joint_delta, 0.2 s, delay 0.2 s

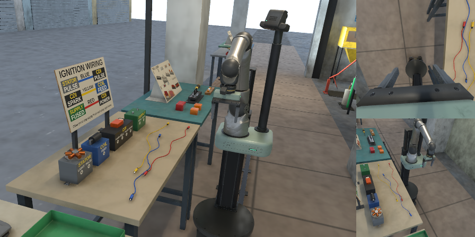R joints 32 6 30 103 -3 71 -1, 469 -31 1123, 2 0 -100, 0 -100 0, 91. Torso joints 496. Camera 1723 100 1585, -90 -25 -36, -29 96 6

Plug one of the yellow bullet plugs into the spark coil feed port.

R559538452527507373381477
